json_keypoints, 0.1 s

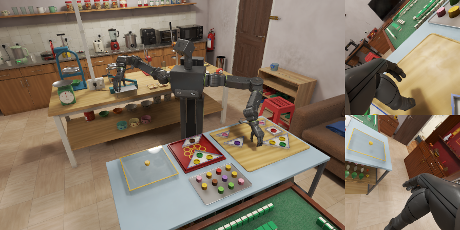R 359 -439 333, 0 0 -100, 100 0 0, 81, tips 13 -10 103, 18 89 104, 3 90 105, -11 90 102, -24 88 86. L 463 530 61, 2 0 -100, -78 -62 -1, 45, tips 12 -10 105, 20 -68 105, 5 -68 105, -8 -34 55, -18 -33 50. Base. Camera 1651 340 934, -83 -25 -50, -27 96 -4
{"right": {"points": [359.4, -439.5, 453.2, 308.8, -439.4, 333.3, 409.4, -439.2, 333.1], "thumb": [12.5, -10.4, 103.3], "index": [17.8, 89.0, 104.3], "middle": [3.3, 89.6, 105.3], "ring": [-10.6, 89.9, 102.2], "little": [-23.7, 87.8, 85.8]}, "left": {"points": [461.0, 530.4, 181.2, 437.4, 509.7, 60.9, 488.2, 550.3, 61.5], "thumb": [12.4, -10.2, 104.7], "index": [19.6, -67.9, 105.4], "middle": [5.0, -67.8, 105.4], "ring": [-8.1, -33.9, 55.2], "little": [-18.1, -32.5, 50.2]}, "base": [0.0, 0.0, 0.000]}

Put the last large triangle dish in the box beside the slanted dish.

{"right": {"points": [359.4, -439.4, 453.1, 308.9, -439.5, 333.2, 409.5, -439.2, 333.0]}, "left": {"points": [429.7, 600.7, 181.5, 405.4, 580.5, 61.3, 455.8, 621.5, 61.8], "thumb": [12.4, -9.7, 104.8], "index": [19.5, -67.9, 105.4], "middle": [5.0, -67.9, 105.4], "little": [-17.8, -32.9, 49.5]}, "base": [0.0, -0.1, 0.000]}
